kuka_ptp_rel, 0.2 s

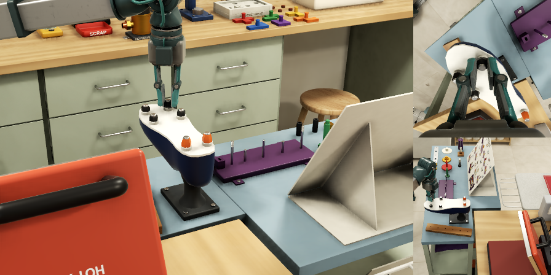R joints 38 102 190 190 0 -102 -95, 695 -511 171, 0 0 -100, 84 -55 0, 15. Torso joints 648. Base. Camera 215 -1620 667, 41 80 -44, 89 -46 1

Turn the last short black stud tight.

PTP_REL {A1 0.01, A2 0.03, A3 0.0, A4 0.0, A5 0.02, A6 -0.06, A7 23.14}
GRIP(0.0)
